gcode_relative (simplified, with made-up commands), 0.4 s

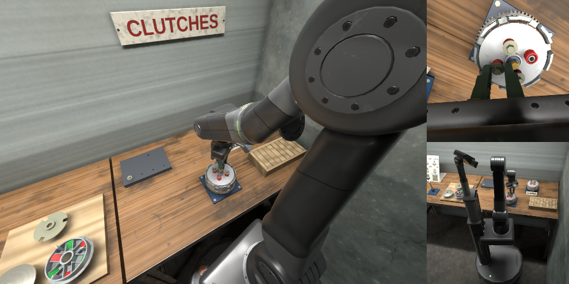R 162 338 965, 0 0 -100, -93 -37 0, 19. Base. Head 50 45. Camera -118 64 1476, 46 54 -71, 77 -64 0

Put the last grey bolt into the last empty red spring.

G91 G1 X-16.3 Y12.1 Z22.6 A0.1 B0.2 C12.6 S18.5
